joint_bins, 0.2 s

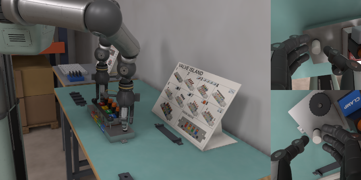R joints 88 34 -115 108 -66 -9 81, 457 -165 72, 0 0 -100, 17 99 0, 28, tips 0 -23 145, 23 20 146, 0 22 147, -23 20 146. L joints 92 27 -124 125 -62 -16 -83, 350 129 71, -1 1 -100, 6 -100 -1, 29, tips 0 24 145, 23 -20 146, 0 -22 146, -23 -20 146. Torso joints 869. Base. Camera 399 -1098 534, 10 94 -32, 100 -9 4

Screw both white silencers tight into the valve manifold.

136 124 116 128 137 132 39 55 128 128 128 128 128 128 128 127 128 128 128 128 121 131 136 128 120 124 219 56 128 128 128 128 128 128 128 128 128 128 128 128 129 128 128 128
